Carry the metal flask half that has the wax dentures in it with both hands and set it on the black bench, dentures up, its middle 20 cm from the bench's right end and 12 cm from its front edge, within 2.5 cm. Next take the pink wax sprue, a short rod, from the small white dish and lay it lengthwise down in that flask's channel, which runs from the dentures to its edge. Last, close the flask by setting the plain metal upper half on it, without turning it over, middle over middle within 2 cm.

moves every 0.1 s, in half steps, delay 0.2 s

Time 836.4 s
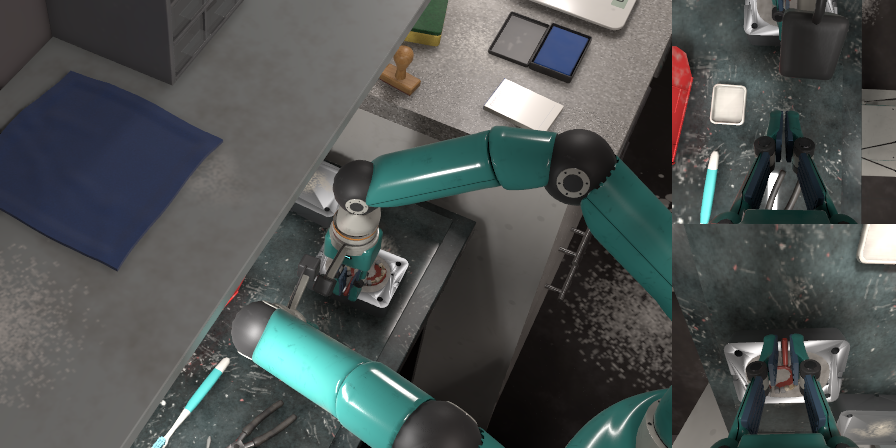C552 R523839489500600500409500541012e588752476 L506828461523583551591500459002e539754382

R504460514498512504488 L495502538504462498500
R504468536496526508500 L493504546504456498500
R505480558494544512500 L493502548504454498500
R505490576490558516500 L493502548504452498500
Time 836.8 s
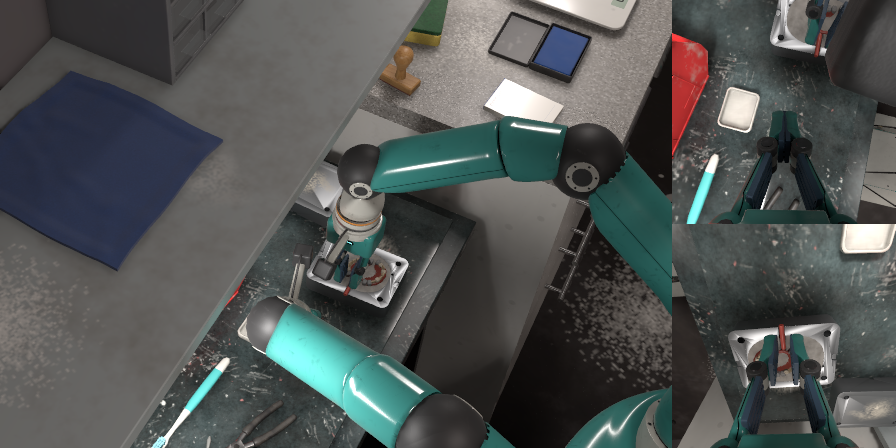C552 R523832493497600499414498551012e591749478 L505829469510581557599499483000e541753384

R505496586490564520500 L491502548506452498500
R507500590490568520500 L491502546508454496500
R507500590490568520500 L493504546512454494500
R505500590492568520500 L493502544514454494500
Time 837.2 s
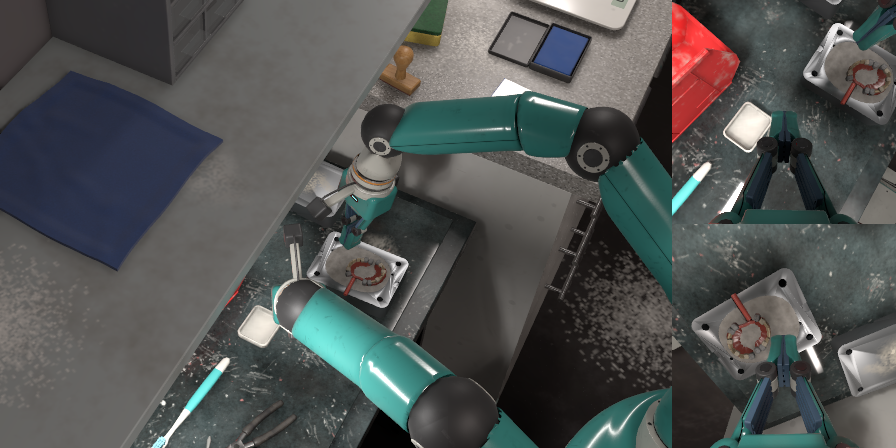C552 R524831508484599496441493581000e596749484 L503830478494579560599497514000e544753388

R505498590492566520500 L493502544514456492500
R507498584492562518500 L493502540514458492500
R505500576492558516500 L494502536514462494500
R505500570492554516500 L494500534514464494500
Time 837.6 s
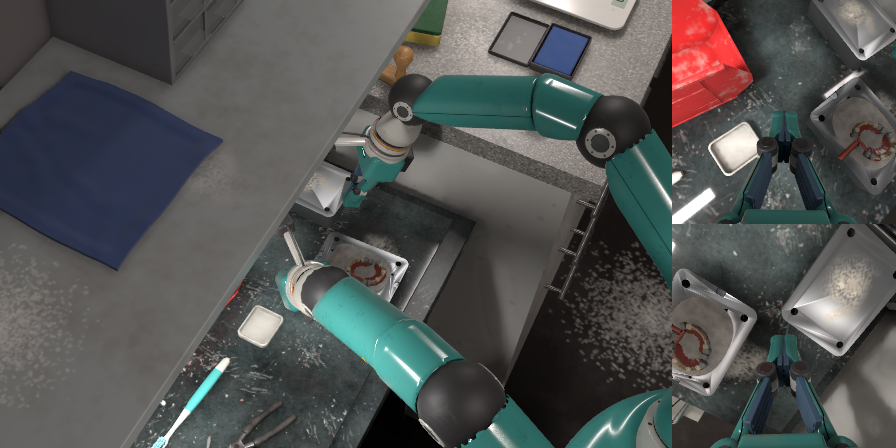C552 R525832528469595502489495599000e601752492 L501831488477574563589489545000e546755395

R507498568494550516500 L494500532514466494500
R507498564494546514500 L494500530512468494500
R503498550496538510500 L494498524510474496500
R502498534498528508500 L494498516508482498500
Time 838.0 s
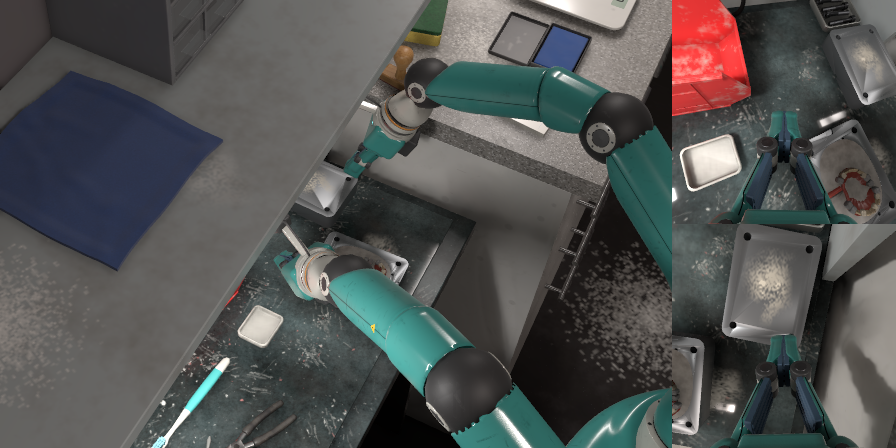C552 R526832544460591510529502596000e604756497 L500833495465570562574480564000e549759401

R502496516500514504500 L498496508504490498500
R504496506500504502500
L500496500
hold
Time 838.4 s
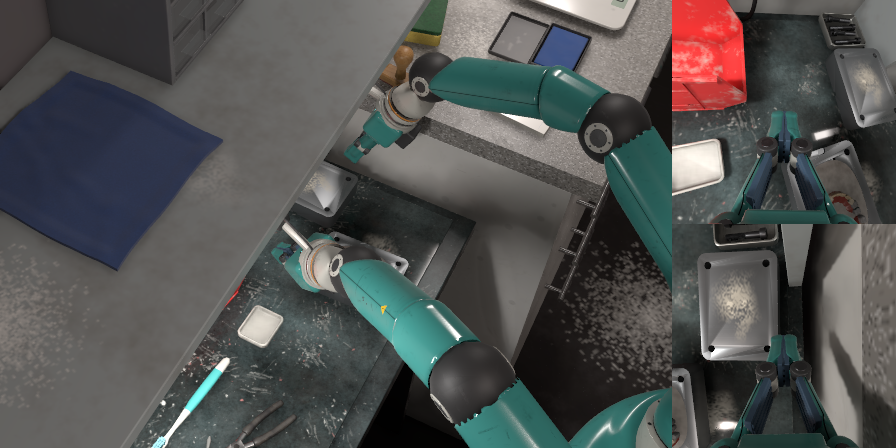C552 R526832550459590515545505589000e604758498 L499833498459568561566475571000e551762405

R498496500 L498498500
R492500506 L490502504
R482506512502500498500 L480506510
R472516520502502498500 L468514518
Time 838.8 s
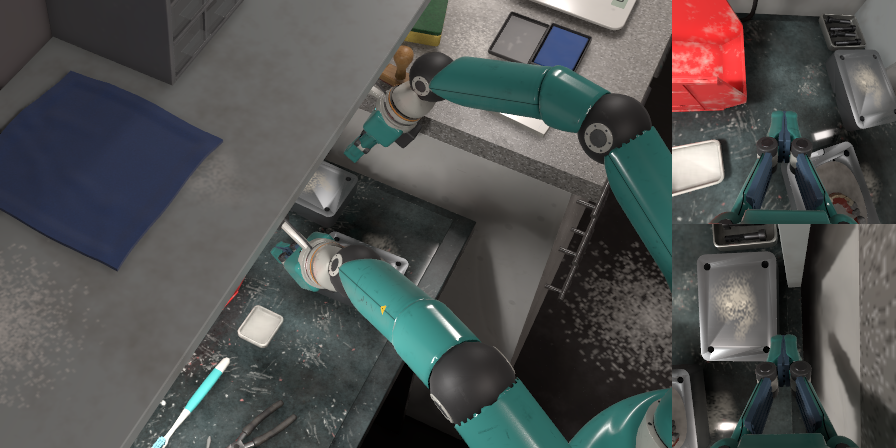C552 R526832550458589515545506589000e604758499 L498833499459568561566475571000e551762405

R464522522504502498500 L464522520
R470528518 L470528516
R478530512 L478530512
R486530506 L486528508
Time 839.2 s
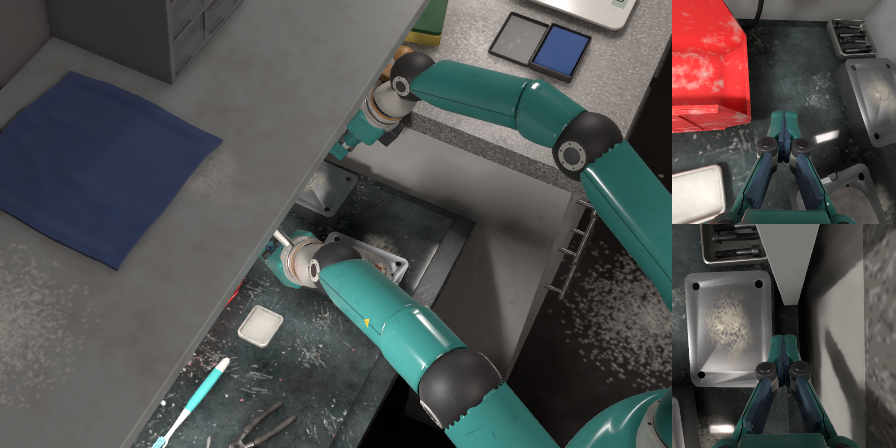C552 R520837555460590517546503589000e598768499 L492837502459568561565475571000e549771408

R490526500 L492526504
R490514490 L496514502
R488504480 L500504500
R486498468
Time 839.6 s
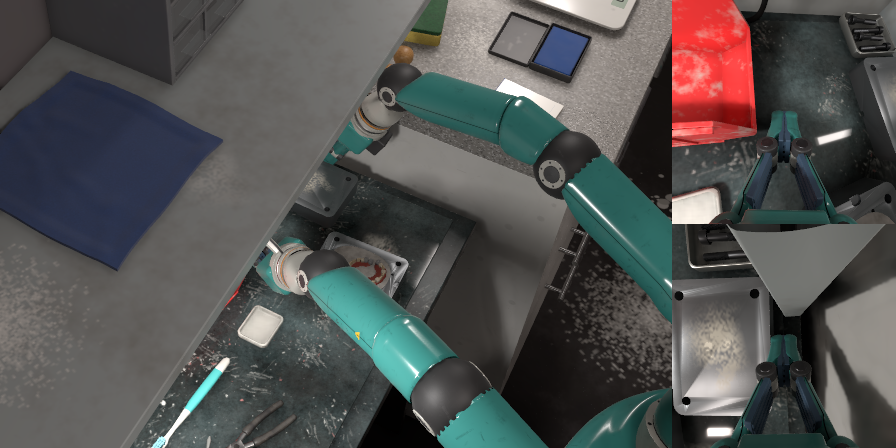C552 R516843556460590518546503589000e594777499 L489844504459568561565475571000e549780410

R481498462
R479498460
R479498460
R479498460
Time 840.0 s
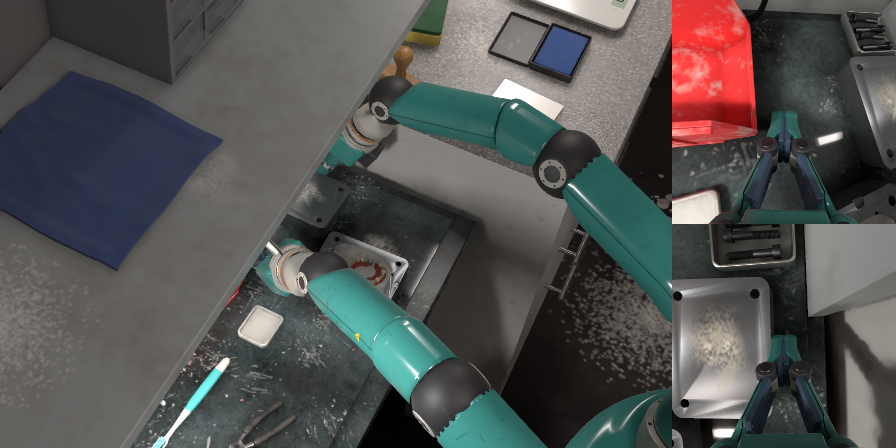C552 R512844548460590518546503589000e592773496 L489844504459568561566475571000e549781411

R481498460
R479498460
R479498460
R479498462 L502496502
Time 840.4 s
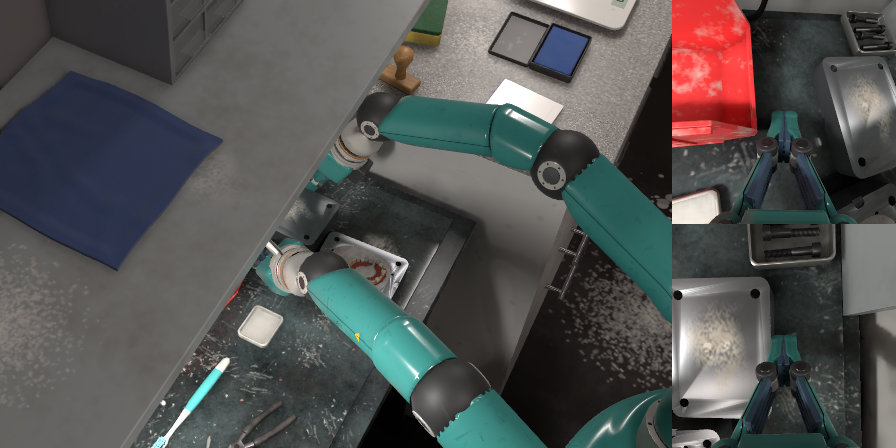C552 R508844541460590518546503589000e590771494 L489844504459568561566475571000e549781411

R484498466 L504496504
R486498472 L506498510
R490496478 L508496516
R492494480 L512492518
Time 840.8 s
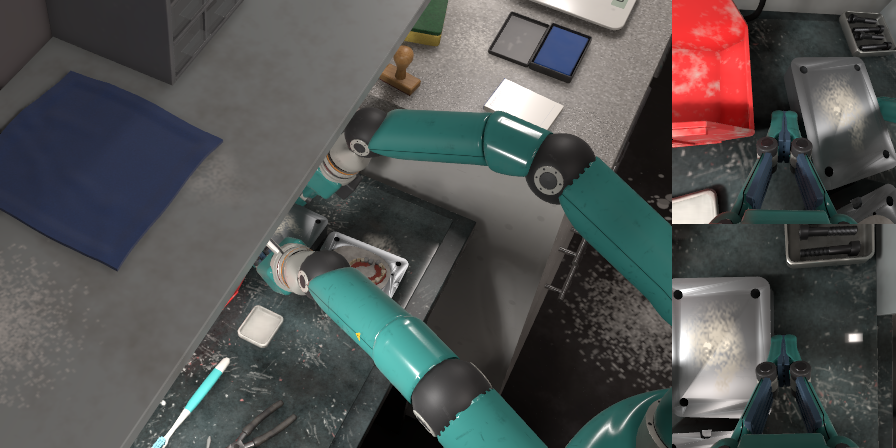C552 R504844533460590518546503589000e588769491 L489844505459568561565475571000e549782411

R490486476 L516486520
R492472476 L516470518
R492456476 L518450518
R494446476 L520438518
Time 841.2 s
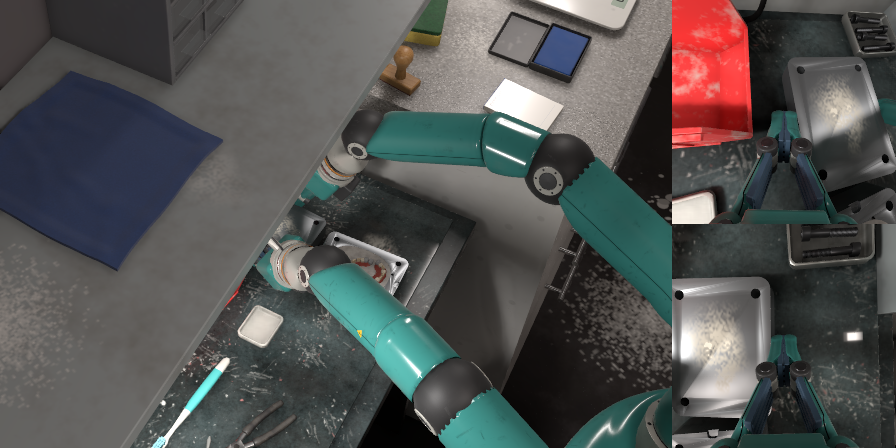C552 R504842533461590520547501588000e588768490 L489844505458569559564477573000e550783412

R494446476 L520438518
R492456476 L518448518
R490468476 L518460518
R490480476 L518472518
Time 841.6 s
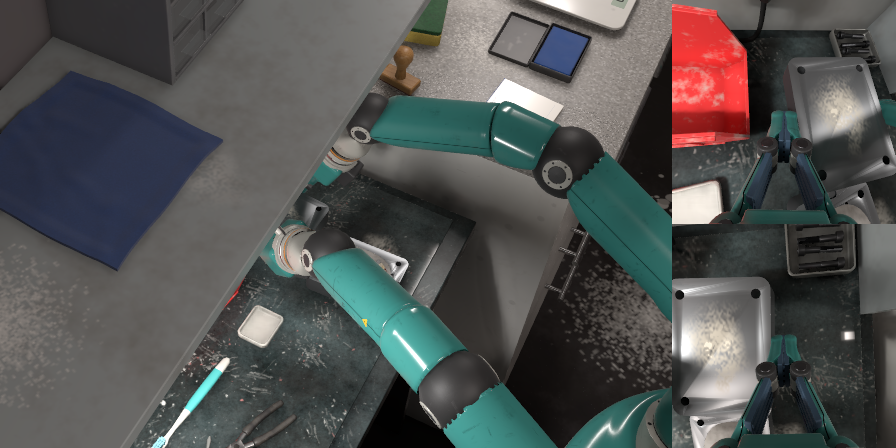C552 R504833532461590520548501588000e589764488 L489834505458569559564477573000e550778411

hold
hold
hold
R502496470 L528488512
R513496462496494504500 L542488501506502500500
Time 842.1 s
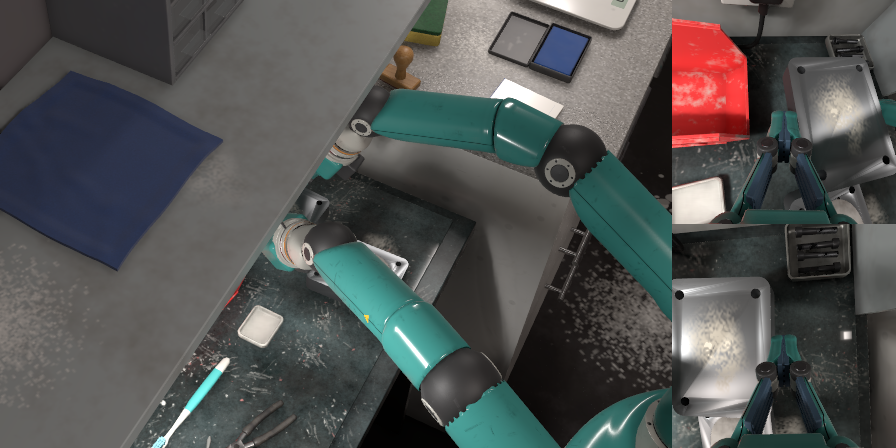C552 R504830532461590520548501588000e590762488 L489831505458569559564477573000e551775411

R533494450496492504500 L560486491506500502500
R549494441496492502500 L576486481506500500500
R555496439496492502500 L586486477
R555496439496492502500 L586486479506502500500
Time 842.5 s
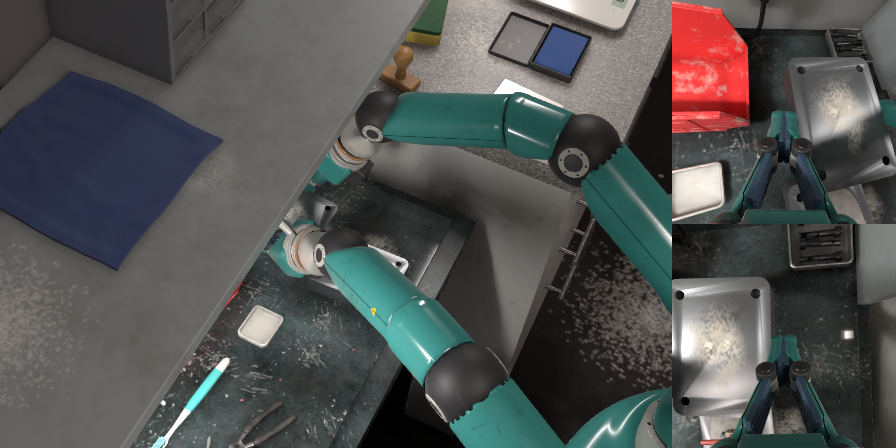C552 R509830529460590520547501588000e594755488 L494832502456569558563478574000e552767408

R557498437496490500500 L586488479506500500500
R561498435 L590490475506500498500
R557502437494492500500 L586492479
R545506445494492502500 L570498487506504498500
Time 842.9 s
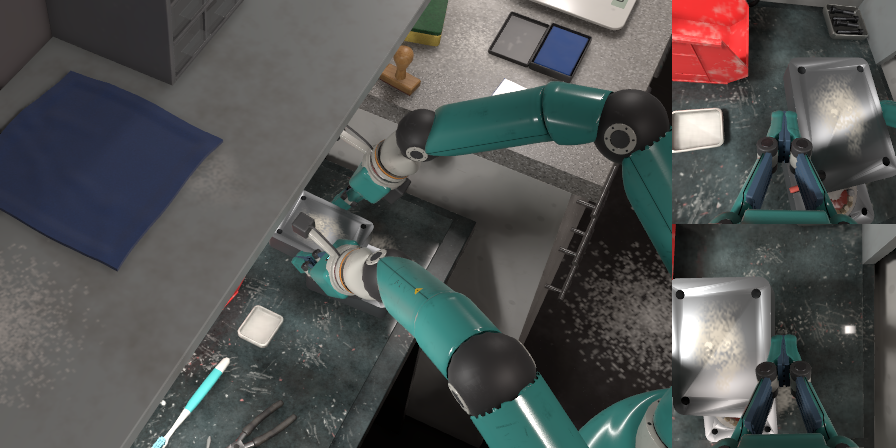C552 R524830519460590519544501590000e608740486 L510832491454568556560478577000e557750401

R525514458 L550506501
R508522468496494500500 L532512512504504498500
R498522476 L518514516
R496520482 L512510516
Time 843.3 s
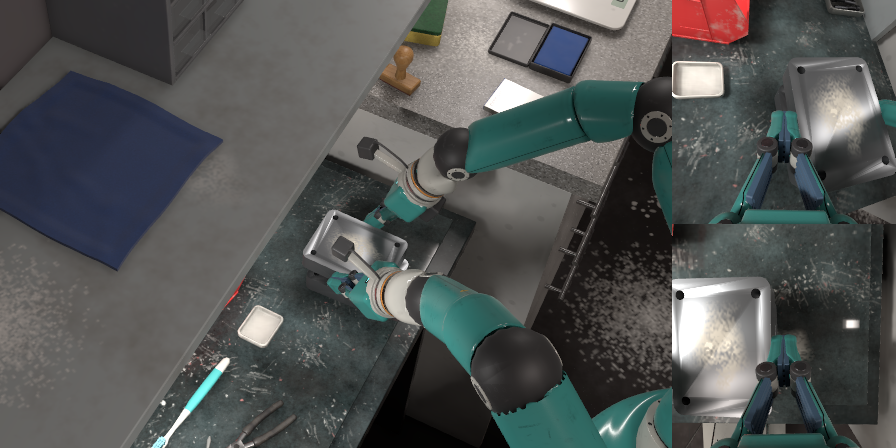C552 R534832514459590518542501591000e613737486 L521834485453568556559477577000e560746400

R498512490 L508504510
R502506498 L504498500
R504502504 L500498494
R506498508 L496496492
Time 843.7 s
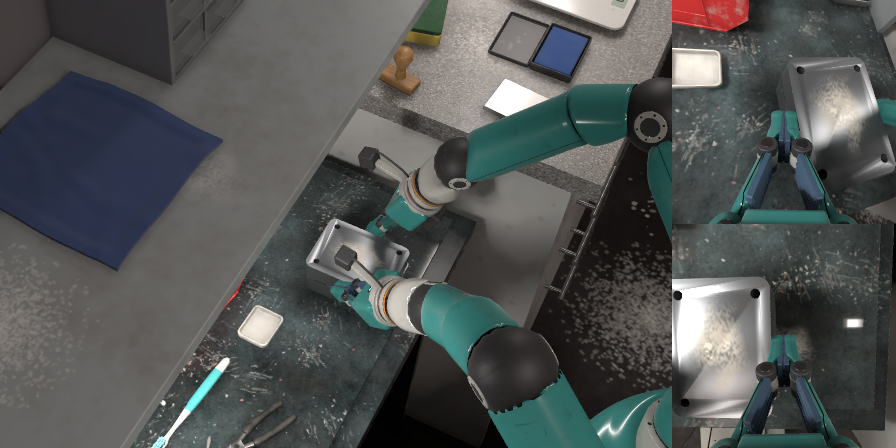C552 R534836514459590517541502591000e612739487 L521837485454568557560477577000e559747401

R504496510 L496496492
hold
L500498498
hold
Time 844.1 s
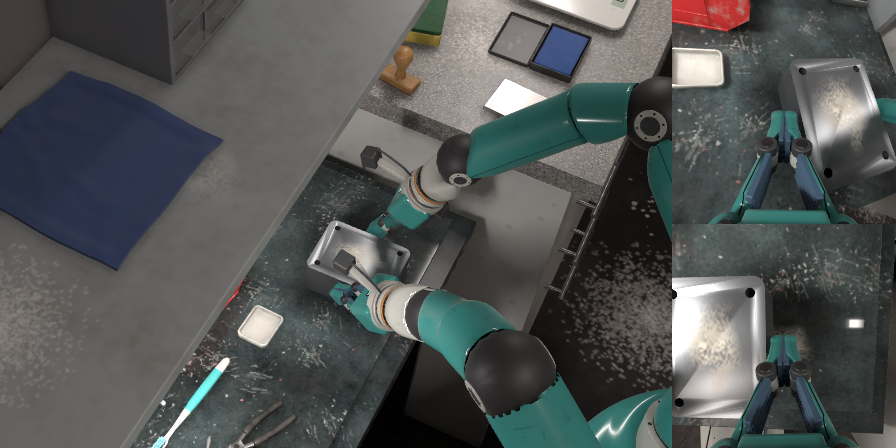C552 R535837515459590515540503592000e612739488 L521837484455568558561475576000e558747399

hold
R504490500 L502490496
R508480502 L504478492
R516466502 L508464486
R522454502500500500540 L512452478500500500540
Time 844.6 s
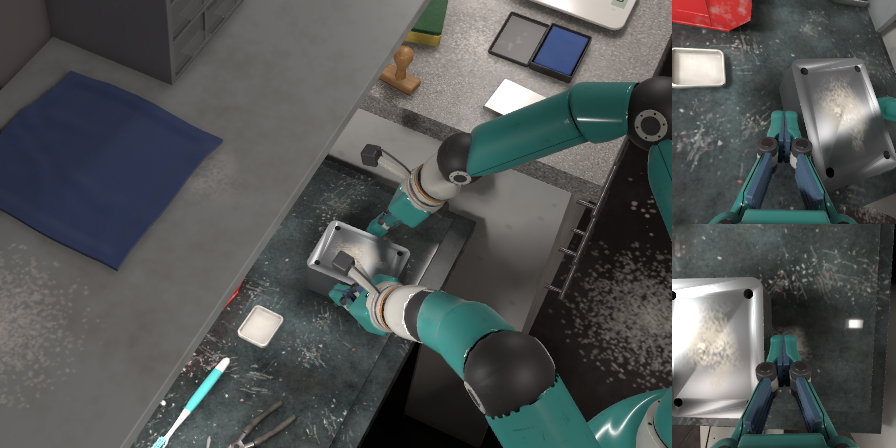C552 R535836515459590515540503592000e613738487 L521836483455568558560475576000e558746398

R530446500500500500540 L518448468500500500540
R540446493500500500540 L523446462500500500540
R548448489500500500540 L529446456500500500540
R552448487500500500540 L533448452500500500540
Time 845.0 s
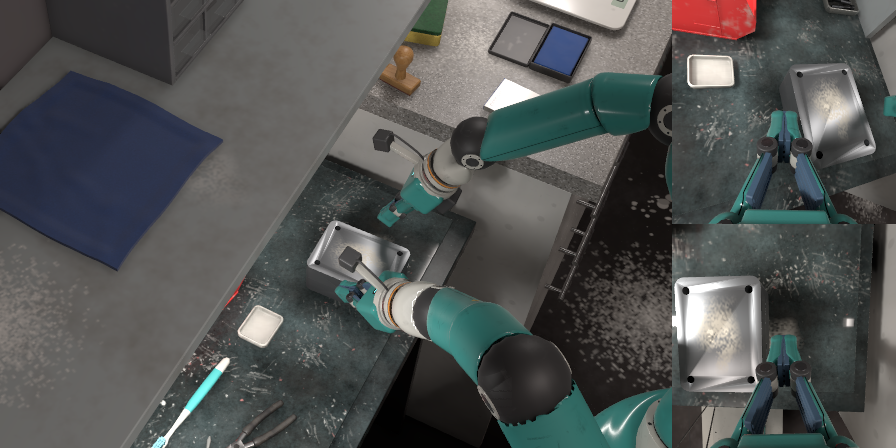C552 R540827516459590515540503592000e619734485 L523828478455568558561475576000e561739393

R552450487500500500540 L531452452500500500540
R548454487500500500540 L529456456500500500540
R536466492498500500540 L524466468498500500540
R522476494498500500534 L516478478498500500533
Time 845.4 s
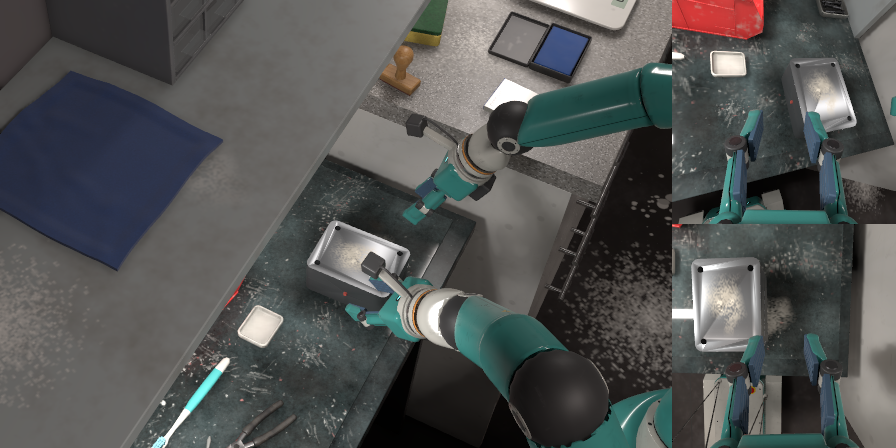C552 R552815513458589515540503592055e634725479 L530816467455567559561475575056e567727379

R510488498500500498500 L506490490
hold
R500498500
hold
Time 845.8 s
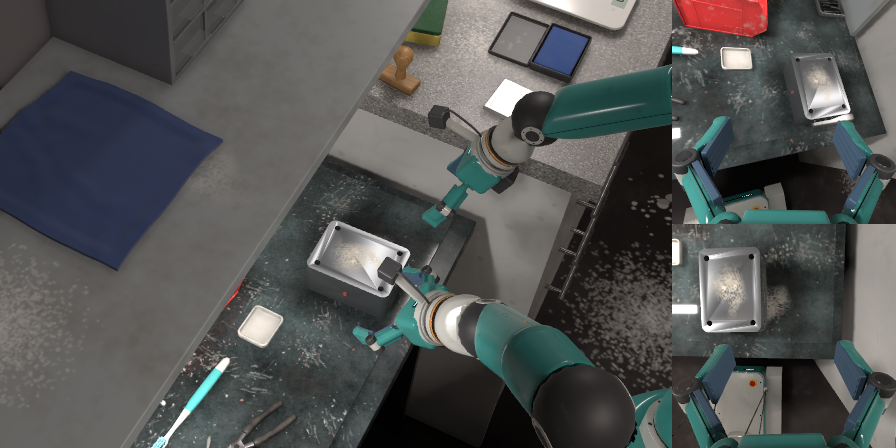C552 R556812512458590515540503592096e637723477 L533812463455568558561476576096e569725376

hold
hold
hold
hold
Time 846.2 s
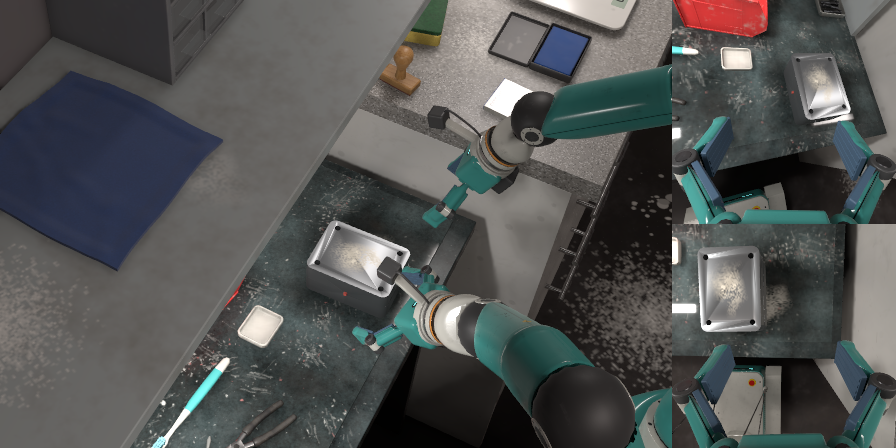C552 R556812512459590515540503592096e637723477 L533812463455568558561476576096e569725376

hold
hold
hold
hold
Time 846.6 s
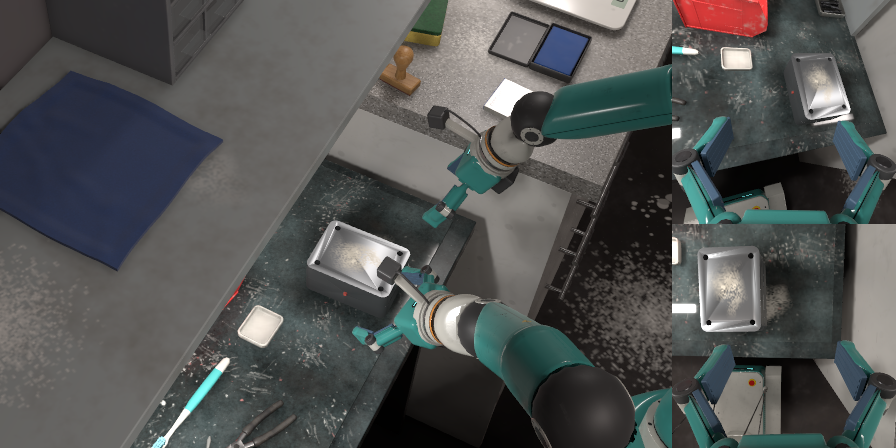C552 R556812512459590515540503592096e637723477 L533812463455568558561476576096e569725376

done
